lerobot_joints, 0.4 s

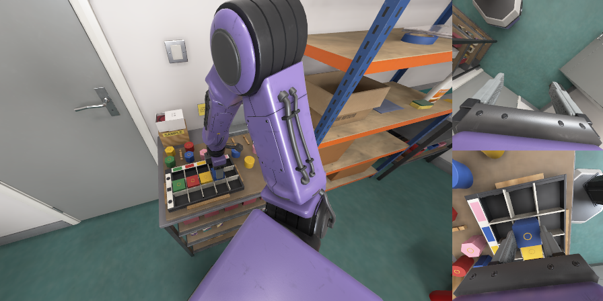R joints 156 -1 -18 130 24 -33 -79, 376 -338 843, 0 0 -100, -85 53 0, 49. L joints 165 -14 -38 98 49 -94 -12, 429 402 1100, 0 0 -100, 0 100 0, 94. Torso joints 663. Base. Head -50 47. Camera 101 -62 1379, 44 -53 -73, -77 -64 0
{"right_j1.pos": 156.3, "right_j2.pos": -0.6, "right_j3.pos": -17.6, "right_j4.pos": 129.9, "right_j5.pos": 24.3, "right_j6.pos": -32.9, "right_j7.pos": -79.5, "right_grip.pos": 52, "left_j1.pos": 164.9, "left_j2.pos": -13.7, "left_j3.pos": -38.3, "left_j4.pos": 98.4, "left_j5.pos": 48.5, "left_j6.pos": -93.8, "left_j7.pos": -11.9, "left_grip.pos": 100, "t1.pos": 662.9, "forward.pos": 0.0, "left.pos": 0.0, "turn_left.pos": 0.0, "pan.pos": -50.5, "tilt.pos": 46.5}

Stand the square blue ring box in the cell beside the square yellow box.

{"right_j1.pos": 152.8, "right_j2.pos": 0.5, "right_j3.pos": -17.2, "right_j4.pos": 129.7, "right_j5.pos": 24.6, "right_j6.pos": -28.6, "right_j7.pos": -81.9, "right_grip.pos": 47, "left_j1.pos": 164.8, "left_j2.pos": -13.7, "left_j3.pos": -38.3, "left_j4.pos": 98.5, "left_j5.pos": 48.5, "left_j6.pos": -93.7, "left_j7.pos": -12.0, "left_grip.pos": 100, "t1.pos": 663.4, "forward.pos": 0.0, "left.pos": 0.0, "turn_left.pos": 0.0, "pan.pos": -50.5, "tilt.pos": 46.5}
